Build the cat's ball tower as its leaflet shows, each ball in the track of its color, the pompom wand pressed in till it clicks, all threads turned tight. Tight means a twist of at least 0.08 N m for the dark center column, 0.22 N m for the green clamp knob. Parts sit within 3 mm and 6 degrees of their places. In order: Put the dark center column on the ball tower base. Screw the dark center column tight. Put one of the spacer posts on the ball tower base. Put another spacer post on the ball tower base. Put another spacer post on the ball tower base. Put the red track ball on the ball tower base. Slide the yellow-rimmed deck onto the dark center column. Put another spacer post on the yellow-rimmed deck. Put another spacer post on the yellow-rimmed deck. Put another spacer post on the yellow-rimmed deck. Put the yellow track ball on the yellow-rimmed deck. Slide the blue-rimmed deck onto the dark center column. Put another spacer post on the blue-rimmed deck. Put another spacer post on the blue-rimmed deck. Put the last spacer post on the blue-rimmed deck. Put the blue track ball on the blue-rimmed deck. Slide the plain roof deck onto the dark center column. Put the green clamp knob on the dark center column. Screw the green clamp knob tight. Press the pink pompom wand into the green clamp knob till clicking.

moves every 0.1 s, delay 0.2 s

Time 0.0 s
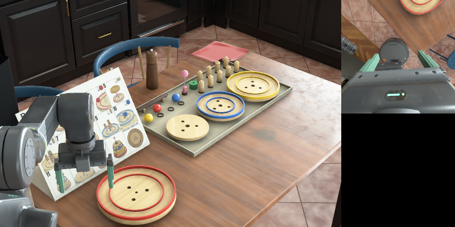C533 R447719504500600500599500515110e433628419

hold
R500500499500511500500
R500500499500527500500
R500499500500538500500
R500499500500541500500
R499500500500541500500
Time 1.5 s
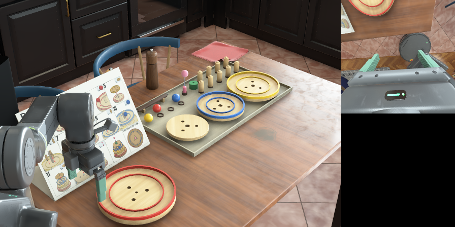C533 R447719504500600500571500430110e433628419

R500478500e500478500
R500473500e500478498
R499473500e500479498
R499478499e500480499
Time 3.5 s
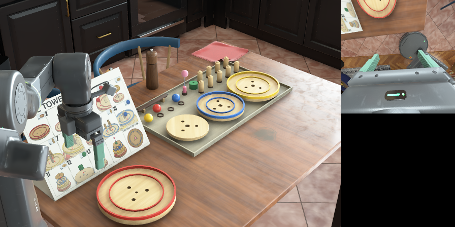C533 R449694504500600500571500430110e434603419

B498453500
B497446500
B496440500
B496436500
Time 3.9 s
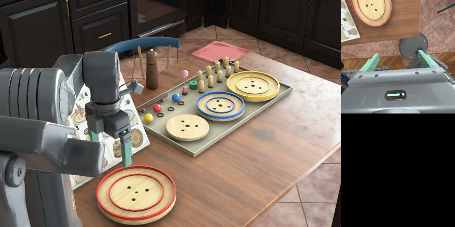C533 R467694506500600500571500430110e450603420

B497433499
B497432499
B496432500
B496433500
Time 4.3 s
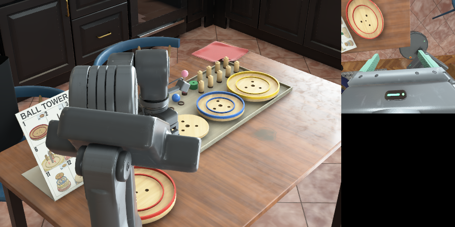C533 R495694508500600500571500430110e477603423

B496437500
B497442500
B497449500
B498457500
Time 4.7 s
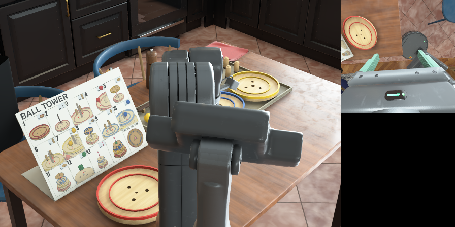C533 R523694511500600500571500430110e505603425

B498465500
B499475500
B499485500
hold
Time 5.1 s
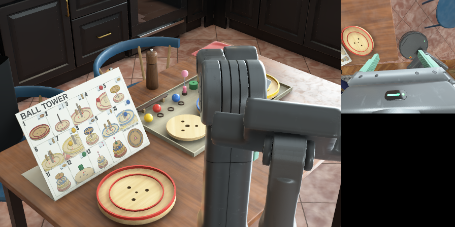C533 R541694512500600500571500430110e525603427

hold
hold
hold
hold
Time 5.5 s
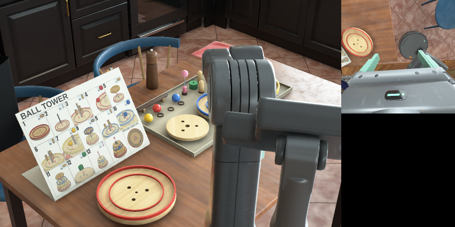C533 R543694512500600500571500430110e528603427

B503498500
B509493500
B517486500
B525479500
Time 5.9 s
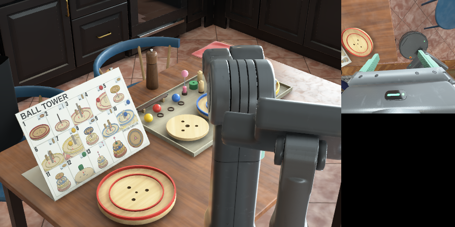C533 R543694513500600500571500430110e529603428

B533473500
B540469500
B545465501
B548461501
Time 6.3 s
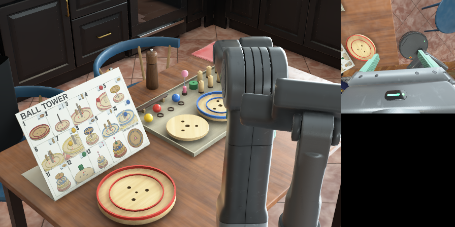C533 R551694526500600500571500430110e535603439

B551459500
B553457500
B554457500
B553458500
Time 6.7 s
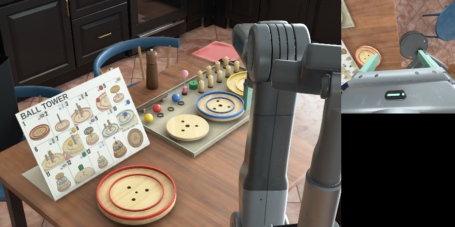C533 R565694550500600500571500430110e548603461

B550460500
B546463501
B541467501
B536472500
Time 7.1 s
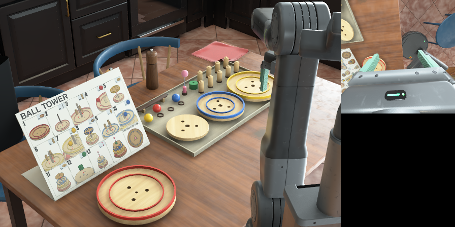C533 R579694575500600500571500430110e563603486

B529477500
B521483500
B512490500
B505496500
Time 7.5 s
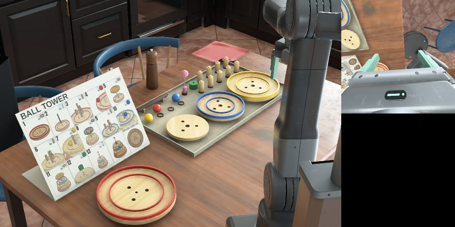C533 R588694591500600499571500430110e573603504

B504497502
B510493504
B517487507
B524482510
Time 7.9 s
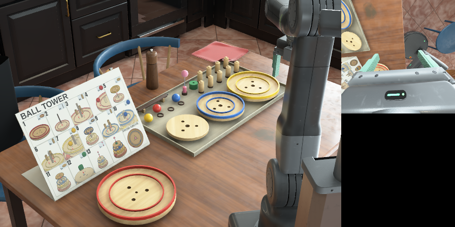C533 R589693593500600500572500430110e575603508

B530478513
B535475515
B540471518
B545468520
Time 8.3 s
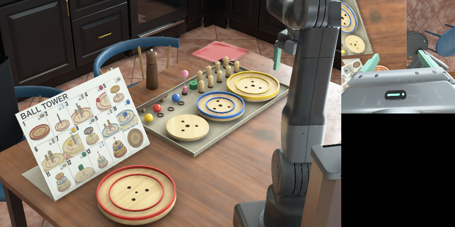C533 R592694606500600500574500433110e580603518

B550465521
B553462523
B555460524
R500500500 B557459525
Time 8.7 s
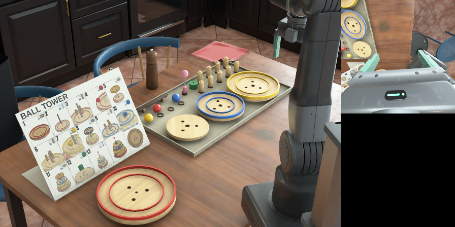C533 R596694629500600500578500437110e589603539

B558459525
B559458525
B558459525
B557460525
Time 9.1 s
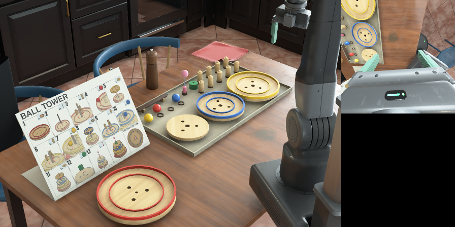C533 R599694657500600500582500443110e598603567

B554461524
B551463522
B547466521
B543469519
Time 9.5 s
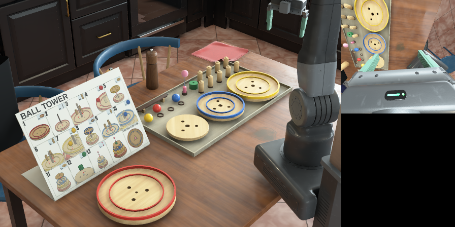C533 R599694685500600500586500449110e605603595

B538472517
B533476514
B527481511
B520485509
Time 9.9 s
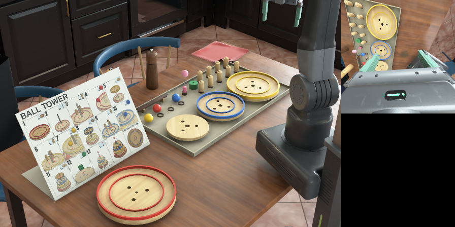C533 R598694705500600499589500454110e610603617

B513490506
B507495503
hold
hold
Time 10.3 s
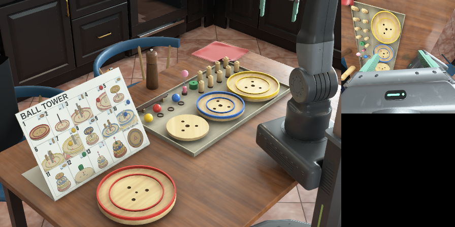C533 R598694714500600499590500456110e611603628

hold
hold
R499499500500498500460
R493495499499490499460
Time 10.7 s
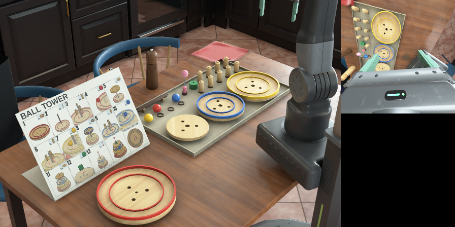C533 R597694714500600500590500456110e611603629

R485493498498481497460
R473505497498475496500
R463520496498472497500
R457529495497471497460
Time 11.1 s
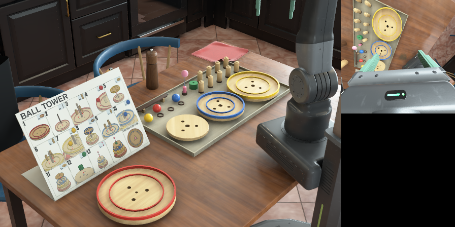C533 R593692714503600498597496474104e611603629

R457529496497471496460
R457529496497471496460
R457529496497471497460
R457529496497471497470
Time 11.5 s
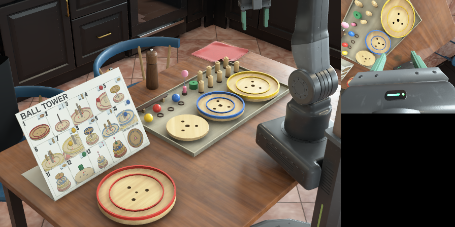C533 R575704712511599497598490518062e604604637

R458528496498471497500
R458528496498471498500
R458528496497472497500
R458529497497472497500
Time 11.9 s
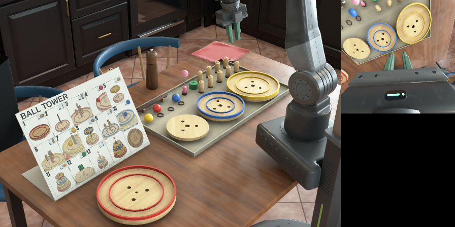C533 R556717710517599499580487558021e591607645

R457529497497471497500
R458528496498471497500
R457528497498471497500
R458528497497471497500
